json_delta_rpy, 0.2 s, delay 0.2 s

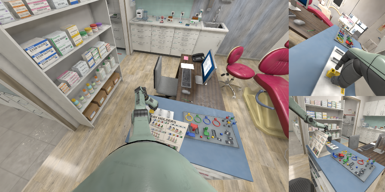R 683 -68 62, 1 -3 -100, -32 -95 2, 13, tips 19 33 149, 20 79 150, 8 51 87, -13 48 80. Base. Camera 107 3 944, 64 2 -77, 3 -100 0

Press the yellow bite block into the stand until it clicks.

{"arm": {"position": {"x": -7.0, "y": -5.5, "z": -5.5}, "rotation": {"roll": 1.1, "pitch": 1.4, "yaw": 0.0}}}
